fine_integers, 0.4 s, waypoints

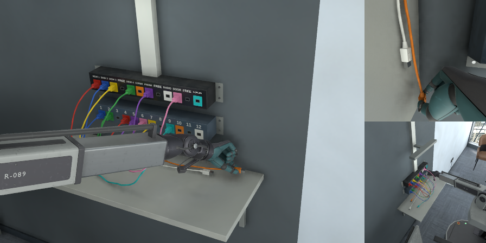R 831 -357 35, 21 -71 -67, 96 29 0, 0, tips 14 37 121, 16 61 122, 7 32 73, -8 28 67, -17 31 58. Base. Camera -254 -810 820, 76 45 -46, 49 -87 -5
83137,-35671,3537,14294,19182,-6385,0,1448,3665,12124,1596,6123,12203,676,3177,7349,-812,2810,6670,-1680,3058,5752,0,0,0

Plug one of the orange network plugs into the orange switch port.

81276,-35327,6349,11488,20773,-4613,9,1993,6899,10390,2142,2910,10891,675,3297,6941,-812,2810,6370,-1654,3133,5682,1,4,0
